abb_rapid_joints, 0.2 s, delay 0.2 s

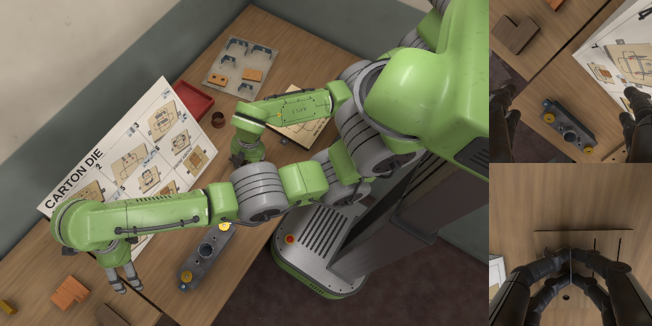R joints -56 -2 60 44 135 124 5, 347 189 30, 3 1 -100, -99 -13 -3, 0, tips 19 -7 147, 18 8 147, -18 7 148, -18 -7 147. L joints 50 10 78 22 125 142 -150, 401 581 164, 0 0 -100, 71 -71 0, 126, tips 18 74 147, 18 -74 147, -18 -74 147, -18 74 147. Torso joints 799. Base. Camera 95 561 979, 25 -35 -90, -82 -57 0
T_ROB_R: MoveAbsJ [-56.1,-2.2,59.8,43.8,135.4,124.2,5.0], vmax, fine, tool0;
T_ROB_R: g_MoveTo 0.0;
T_ROB_R: Set_thumb [18.7,-6.6,147.2];
T_ROB_R: Set_index [18.4,8.1,147.3];
T_ROB_R: Set_middle [-18.4,7.4,147.7];
T_ROB_R: Set_ring [-18.4,-7.0,147.4];
T_ROB_L: MoveAbsJ [49.9,9.8,77.6,22.5,124.6,141.8,-150.3], vmax, fine, tool0;
T_ROB_L: g_MoveTo 126.1;
T_ROB_L: Set_thumb [18.4,74.0,146.6];
T_ROB_L: Set_index [18.4,-74.1,146.5];
T_ROB_L: Set_middle [-18.4,-74.1,146.5];
T_ROB_L: Set_ring [-18.4,74.1,146.5];
Set_torso [799.1];
Set_base [0.0,0.0,0.0];

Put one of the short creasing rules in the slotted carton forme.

T_ROB_R: MoveAbsJ [-55.7,-4.9,66.2,44.0,131.4,130.6,0.0], vmax, fine, tool0;
T_ROB_R: g_MoveTo 0.3;
T_ROB_R: Set_thumb [18.7,17.9,131.2];
T_ROB_R: Set_index [18.4,-25.7,124.6];
T_ROB_R: Set_middle [-18.4,-28.4,123.0];
T_ROB_R: Set_ring [-18.4,27.1,123.7];
T_ROB_L: MoveAbsJ [49.9,9.7,77.7,22.5,124.5,141.9,-150.3], vmax, fine, tool0;
